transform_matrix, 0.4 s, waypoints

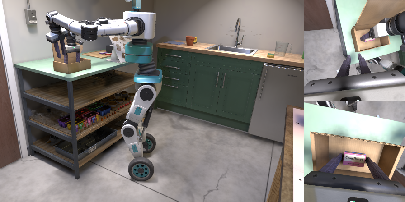R 538 38 868, 3 -1 -100, 43 90 0, 98. L 530 225 996, 5 -36 -93, -48 -82 30, 30. Base. Camera -134 1727 1307, 3 -93 -37, -100 -6 5
right matrix: -0.904 0.427 0.032 0.538 0.427 0.904 -0.010 0.038 -0.033 0.005 -0.999 0.868; gripper: 0.098
left matrix: 0.874 -0.483 0.047 0.530 -0.435 -0.823 -0.365 0.225 0.215 0.299 -0.930 0.996; gripper: 0.030
base: 0.000 0.000 0.000

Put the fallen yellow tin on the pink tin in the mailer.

right matrix: -0.904 0.427 0.032 0.538 0.427 0.904 -0.010 0.038 -0.034 0.005 -0.999 0.911
